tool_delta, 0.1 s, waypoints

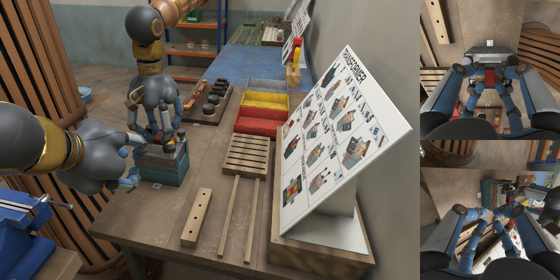R -185 357 421, 17 71 69, 81 -50 31, 27, tips 0 -23 178, 23 0 179, 0 24 179, -23 0 179. L -144 391 586, 0 100 0, -86 0 -51, 37, tips 0 29 178, 28 -1 179, 1 -28 178, -28 1 178. Base. Camera 542, 0 58 82, 100 0 0

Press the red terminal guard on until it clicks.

R500500500500500500499t500501500i500499500m500500500r500500500 L500501496501500499485t500494497i488501495m498511496r510498496 B500500500
